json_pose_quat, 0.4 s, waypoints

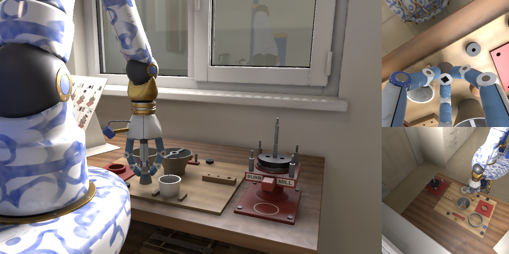R 382 25 63, 0 0 -100, 85 53 0, 18, tips 0 -17 146, 14 8 146, -15 9 146. Camera -244 -387 352, 89 41 -23, 42 -91 0
{"arm": {"position": [0.382, 0.025, 0.063], "rotation": [0.002, -0.486, -0.874, 0.000], "gripper": 0.018, "thumb": [0.000, -0.017, 0.146], "index": [0.014, 0.008, 0.146], "middle": [-0.015, 0.009, 0.146]}}

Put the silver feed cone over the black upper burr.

{"arm": {"position": [0.429, -0.088, 0.160], "rotation": [-0.001, -0.502, -0.865, 0.000], "gripper": 0.003, "thumb": [0.000, -0.002, 0.138], "index": [-0.007, -0.002, 0.134], "middle": [0.005, -0.003, 0.133]}}
